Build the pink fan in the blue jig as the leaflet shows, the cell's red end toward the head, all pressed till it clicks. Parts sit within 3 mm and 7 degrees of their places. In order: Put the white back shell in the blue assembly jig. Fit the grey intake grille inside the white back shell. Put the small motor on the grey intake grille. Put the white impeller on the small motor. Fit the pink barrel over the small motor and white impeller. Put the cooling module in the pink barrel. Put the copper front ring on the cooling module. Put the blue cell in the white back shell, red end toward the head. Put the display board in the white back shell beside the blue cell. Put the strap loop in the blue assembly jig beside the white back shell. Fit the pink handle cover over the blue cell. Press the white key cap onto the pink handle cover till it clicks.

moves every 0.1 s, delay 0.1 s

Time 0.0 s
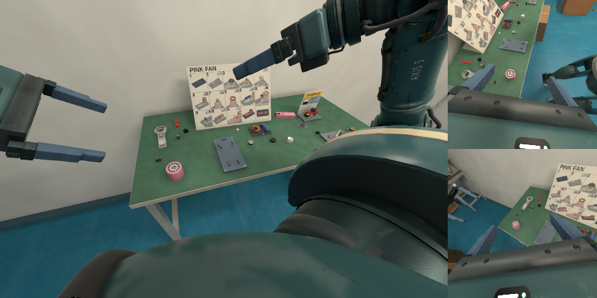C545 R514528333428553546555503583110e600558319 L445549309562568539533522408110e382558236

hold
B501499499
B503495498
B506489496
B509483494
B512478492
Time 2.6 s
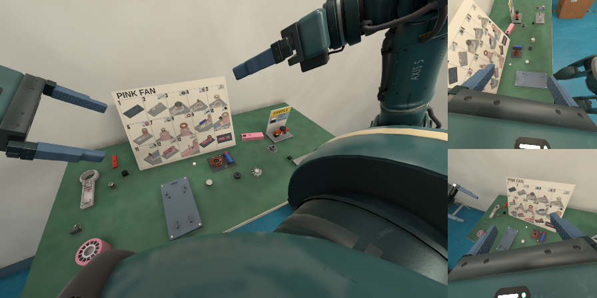C545 R514528333428553546555503583110e600558319 L445549309562568539533522408110e382558236

hold
hold
R500502501499501500460 L498501501499499500460
R501511507496504498460 L490509505497492500460
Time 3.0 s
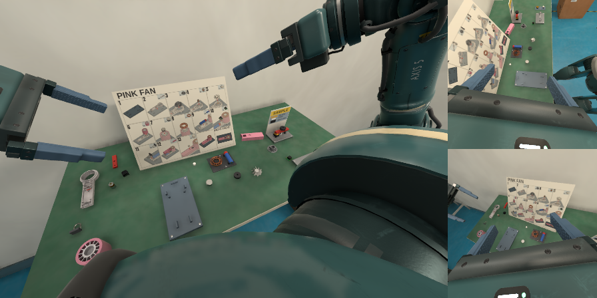C545 R514528333429553546556503583105e600558319 L444549309562568539534522408110e382558236

R503521514493507496460 L480518510493483500460
R504530519490511495460 L471526513490476499460
R506535522489513495460 L465530515489473498460
R508538523489514494462 L463532514489472498467
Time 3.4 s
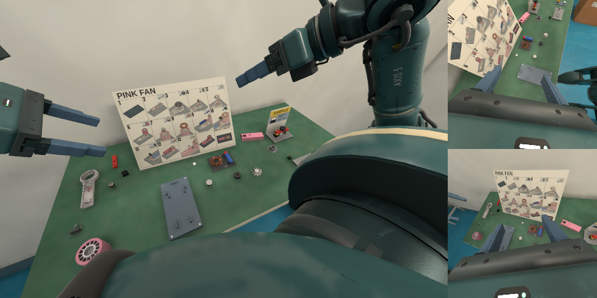C545 R516540341439563548567510574069e599561318 L433559314549573547561510421074e380560231

R510539523489515494500 L463533513489471499500
R513539522489515494500 L462533511490471499500
R516540522490516494500 L462533510490471499500
R518541521491516494500 L461533508490470500500
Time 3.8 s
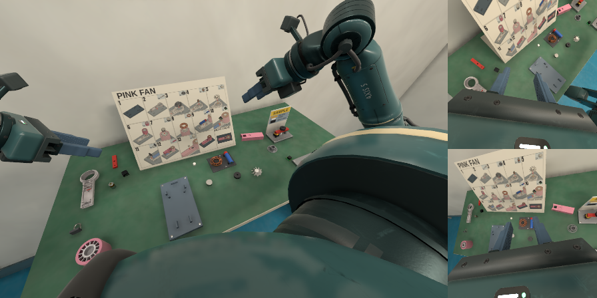C545 R521556350455575548582514555040e600567316 L418573319529580552588499452050e379561227

R521541520491516494500 L461533506490470500500
R524540520491516494500 L461533504491471500500
R526541519492516494500e508507485 L461534503491470500500
R528541517492517494500e511502484 L461534502492470500500
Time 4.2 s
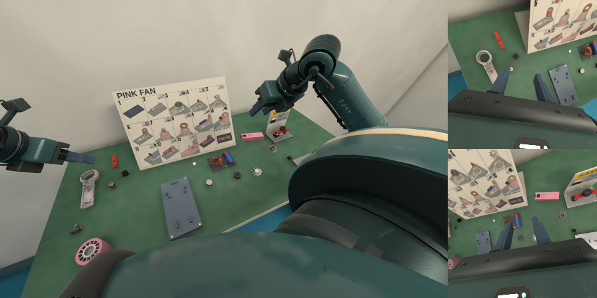C545 R530573359472584546594513533040e601573310 L401587321507588548600495495050e379563226

R531541515492517494500e508504485 L461533500492470501500
R533541514493517494500 L461534499492471501500
R534540512493516493500 L465534498493473502500
R534537509493515494500 L474534499495480502500
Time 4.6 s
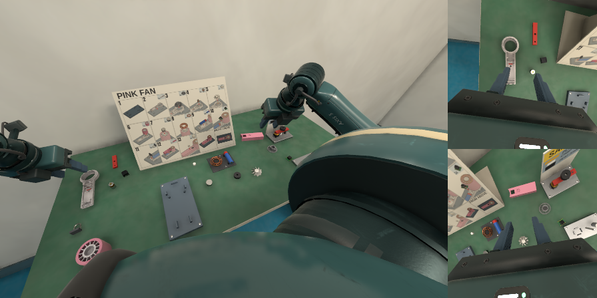C545 R544591365491591541599507508040e603576304 L385601321487592536593498537050e381566228

R533533507494514494500 L484533500498488501500
R528527505495512495500 L492527501499494500500
R521520504497509496500 L497520501
R511512502498505498500 L499510501
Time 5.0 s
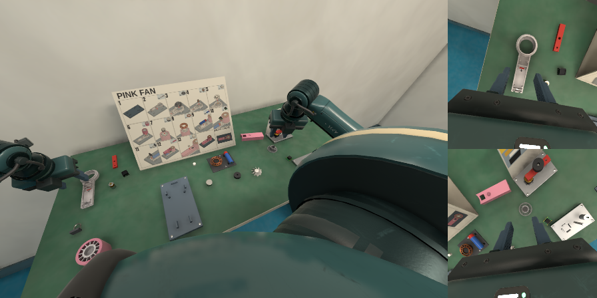C545 R556602368503594535599500490040e604579300 L380613322483593532588500548050e383570230

R504504500 L500504500
hold
hold
hold
L499508504
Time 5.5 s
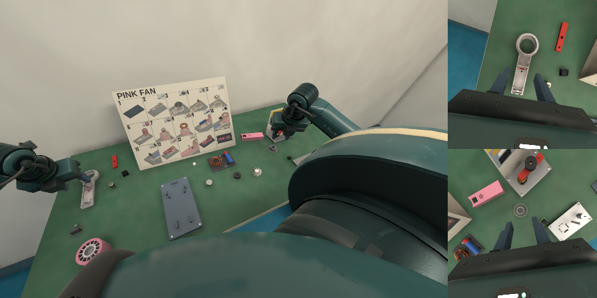C545 R557603368504594534599500489040e604579299 L380614322483593532588500547050e383570229

L497518508
L496524510500501500500
L496524510501501501500
L497522508
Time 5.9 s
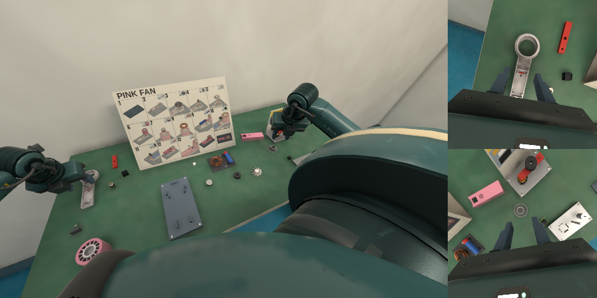C545 R557603368504594534599500489040e604579299 L379621325483593533588500547050e385573232

L497518506
L498509503
L499503501
hold
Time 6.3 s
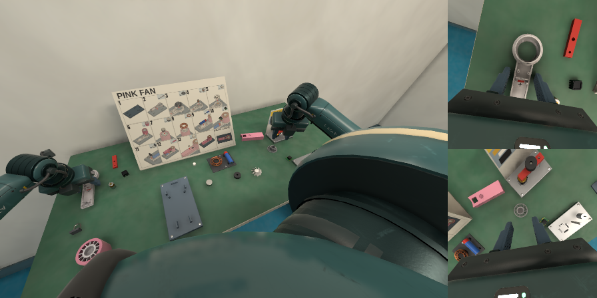C545 R557603368504594534599500489040e604579299 L378627327482593533588500547050e387575234

hold
L500499500500500500460
L500499500500500500460
L500500500500500500460
L500500500500500500460
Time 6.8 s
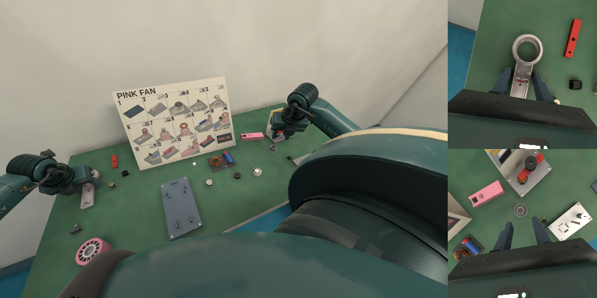C545 R557603368504594534599500489040e604579300 L378627327482593533588500547042e387575234

L500500500500500500467
hold
hold
hold
L502485500
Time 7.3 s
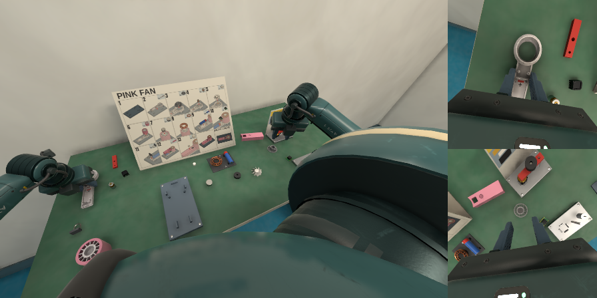C545 R557603368504594534599500489040e604579300 L378627327482593533588500547029e387574234

L506469499
R500500500 L519463497
L535470493499501499500
L547481492
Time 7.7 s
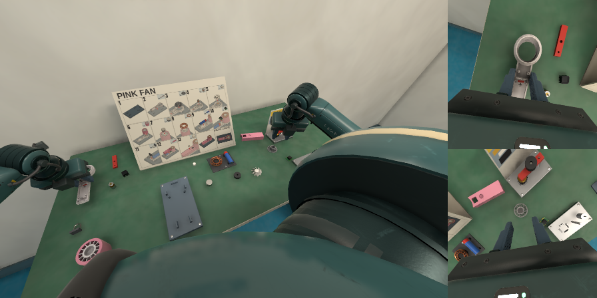C545 R557603368504594534599500489040e604579300 L384616326482593533589500547029e385571233

L552491491500502500500
L555499491500502500500
L555500490
L554500490499501499500
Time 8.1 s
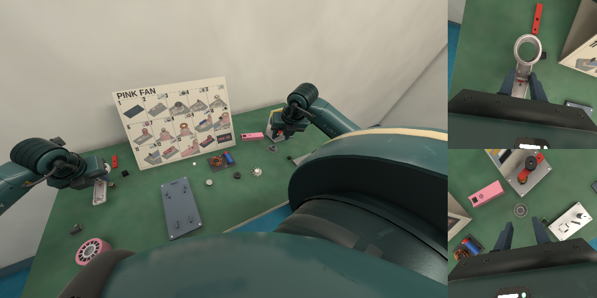C545 R557603368504594534599500489040e604579300 L405612322483593534590500545029e387573235

L555501490499502499500
L554501491500502500500
L555501491500502500500
L554500491
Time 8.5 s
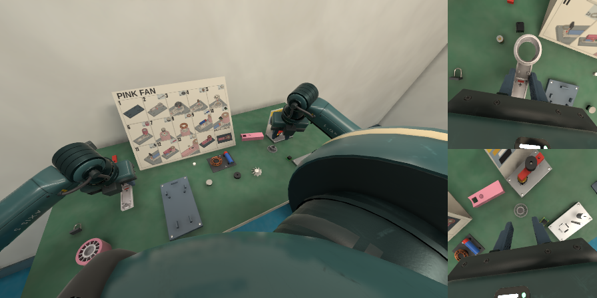C545 R557603368504594534599500489040e604579300 L425612318484593534590500543029e391576240

L554500490499501500500e520504523
L553500490500502500500e516490527
L552501491e516487527
L545506492499501499500e518493523
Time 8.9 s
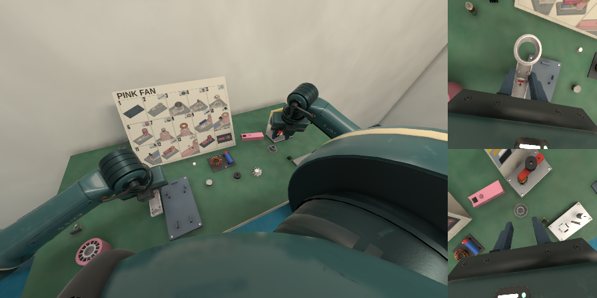C545 R557603368504594534599500489040e604579300 L451612313484593534591500541029e401575252

L536511494499501499500e516495518
L522515496e509498510
L509516498
L502511499
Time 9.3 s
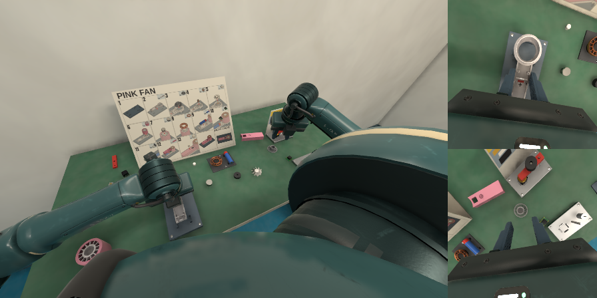C545 R557603368504594534599500489040e604579300 L463617311485593534592500540029e405575257

hold
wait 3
L500501500
L499502500
L499503500
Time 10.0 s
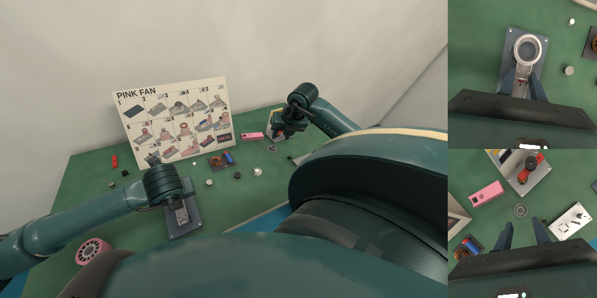C545 R557603368504594534599500489040e604579300 L464619310486593534592500540029e405575257

L499504500
L500506500
L500506500
L500506500
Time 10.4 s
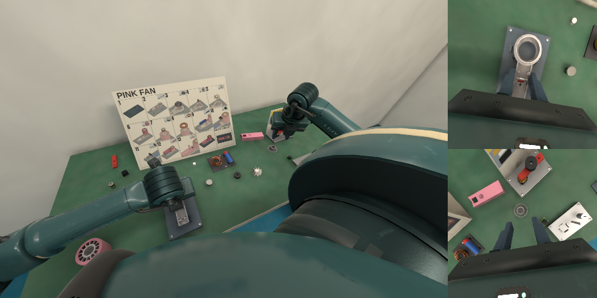C545 R557603368504594534599500489040e604579300 L463620311486593534592500540029e405576256

L500506500
L500506500
L500506500
L499507500
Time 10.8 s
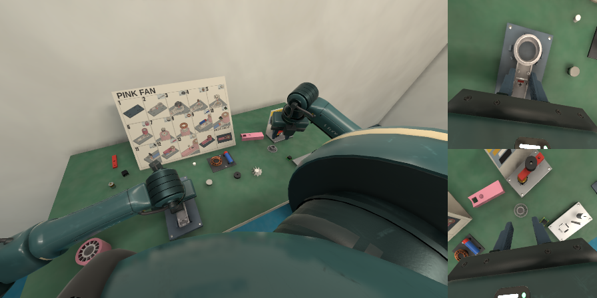C545 R557603368504594534599500489040e604579300 L463623311485593534592500540029e406577256

L499506500
L499507500
L500500500
hold
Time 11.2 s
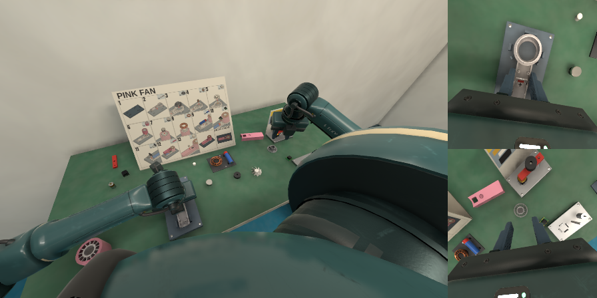C545 R556603368504594534599500489040e604579300 L463624311486593534592500540029e406578256

hold
hold
hold
hold
R500510504 L499500500500500500521
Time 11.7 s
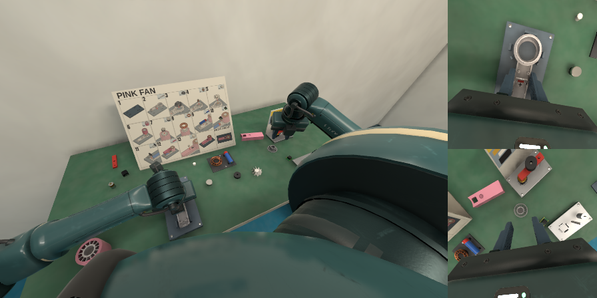C545 R557603368504594534599500489040e604579300 L463624310486593534592500540029e406577255

R501520508 L499499500
R501523509
R501521509 L500496500
R501517507 L497486498
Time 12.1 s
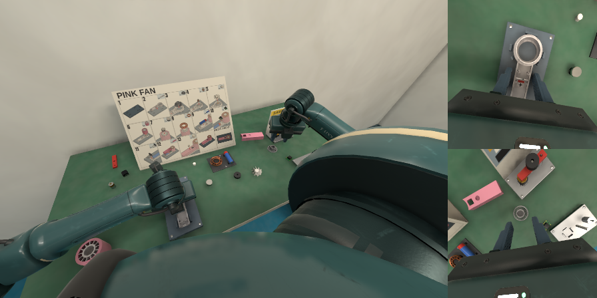C545 R557611371504594534599500489040e604580299 L463624310486593534592500540050e405577255

R500512504 L492475496
R500506502 L478473490499501499500
L466477483498502497500
L458484479498502495500
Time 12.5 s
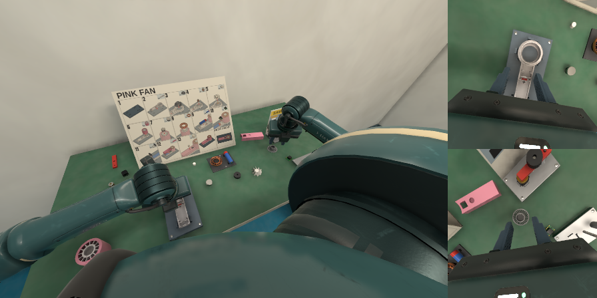C545 R557615373504594534599500488040e603581299 L457614307487593533592499539050e397572250

L455490478499502495500
L454494478499501496500
L453495478
L453495478498500501500
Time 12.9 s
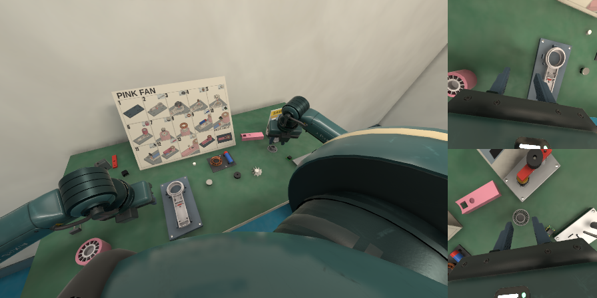C545 R557615373504594534599500489040e603581299 L438610298494595532593494537050e383569231

L452495477498499503500
L452495478498499504500
L452495477498499505500
L452495477498498506500
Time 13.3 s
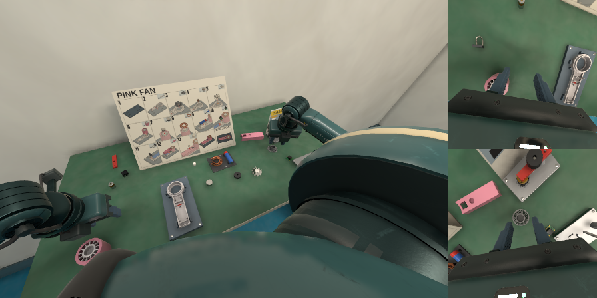C545 R557615373504594534599500489040e603581299 L420608290491595530593497538050e377565217

L452495477497498506500e493482462
L451495477497498506500
L452495478497498505500
L455495479497498504500
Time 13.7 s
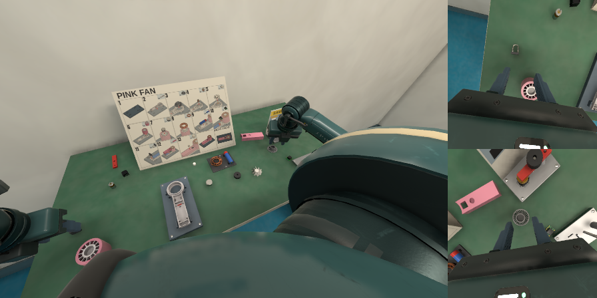C545 R557615373504594534599500489040e603581299 L397606280481595526591507540050e374556196

L460495481498499503500
L467496485499500502500
L476498488499500501500
L487499494
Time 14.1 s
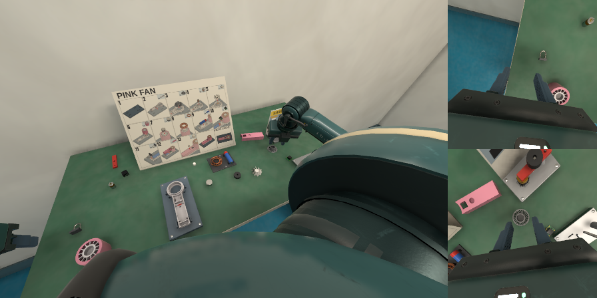C545 R557615373504594534599500489040e603581299 L381604273478595523591511541050e375553186

hold
L500500500
hold
R500501501
R498509505
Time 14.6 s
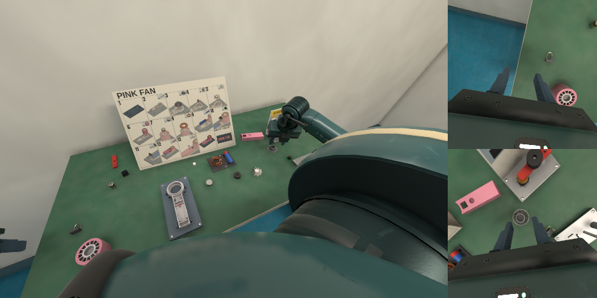C545 R557615373504594534599500488040e603581299 L379604271477595523591512541050e375552186

R497518508
R497522509 L500500500
R499519507501500500500
R500511504
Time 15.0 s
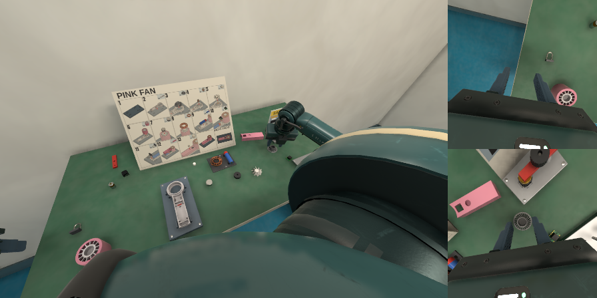C545 R556622376504594534599500488040e602582300 L379604271477595523591512541050e375552186

hold
hold
hold
R500500500500500500460
hold
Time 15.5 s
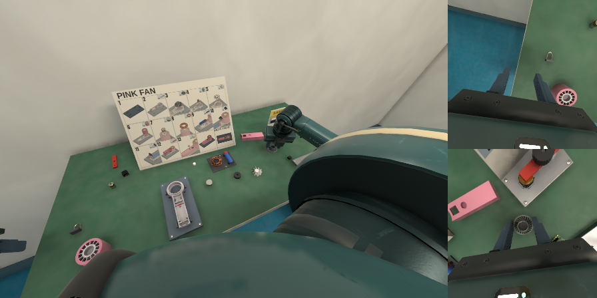C545 R556624377504594535599500488040e602582300 L379604271477595523591512541050e375552186

hold
hold
hold
hold
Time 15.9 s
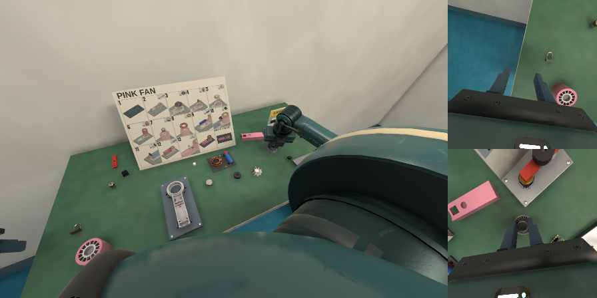C545 R556624377504594535599500488022e602582300 L379604271477595523591512541050e375552186

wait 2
R498484499500499500500
R494469497500498500500
R481464490500494500500
R467471483500490500500
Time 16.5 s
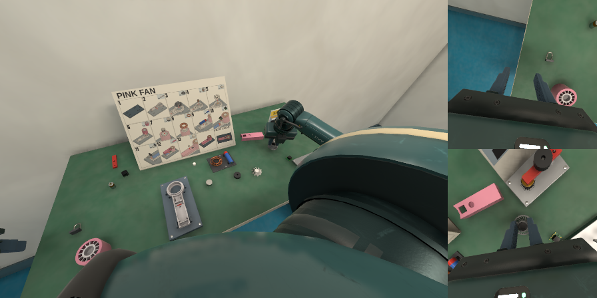C545 R554616375503594535600500491022e602579303 L379604271477595523590512541050e375552186

R457482478499488500500
R453491475498486501500
R451497473497485501500
R450499472497485500500e480508519
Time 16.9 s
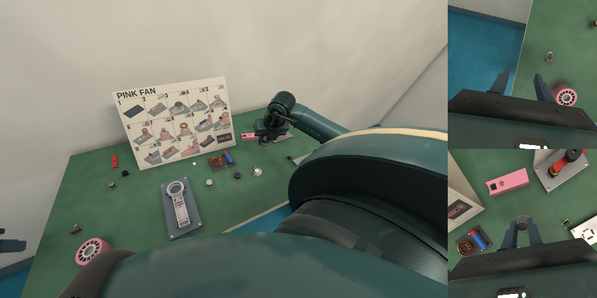C545 R536609366497594534600500509022e599577310 L379604271477595523590512541050e375552186

R450500472498485500500e473515518
R449500472498484501500e472513519
R450500472498484501500e470509520
R451499472499485501500e469507520
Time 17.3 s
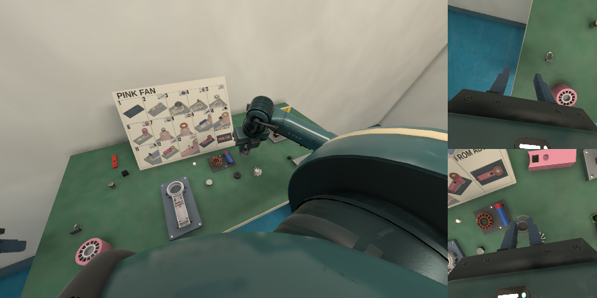C545 R518609355492595530596499528022e590581316 L379604271477595523590512541050e375552186

R451499472499485502500e467507518
R451500472499485502500e465504518
R451500472500485502500e463501519
R451499472501484502500e461502516
